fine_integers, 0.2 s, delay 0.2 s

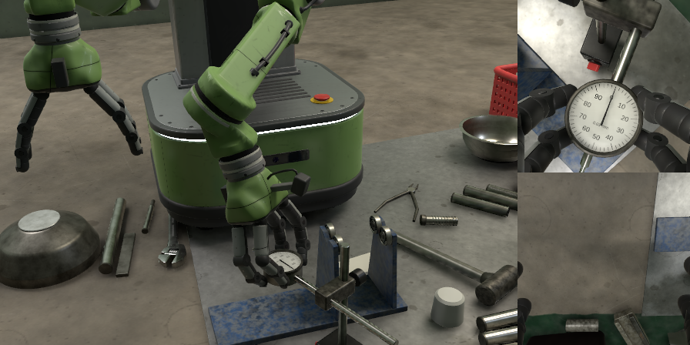R 446 -334 347, 0 0 -100, 0 100 0, 126, tips 18 -74 147, 18 74 147, -18 74 147, -18 -74 147. L 554 -87 168, 24 24 -94, 71 -71 0, 40, tips 19 28 146, 18 -28 146, -18 -27 146, -18 27 146. Camera 1178 -257 648, -87 20 -45, 25 97 -5
44588,-33449,34697,-27,31400,35,12610,1842,-7384,14667,1842,7366,14673,-1842,7365,14673,-1842,-7366,14673,55387,-8671,16805,-27482,-11412,-4780,3993,1905,2763,14630,1842,-2830,14622,-1842,-2679,14616,-1842,2672,14618

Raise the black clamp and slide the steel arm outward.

44561,-33421,34746,-33,31400,17,12610,1842,-7381,14669,1842,7362,14675,-1842,7362,14675,-1842,-7362,14675,55370,-8665,20519,-27426,-11460,-4866,2490,1847,208,13660,1842,741,13153,-1842,782,13171,-1842,-792,13160
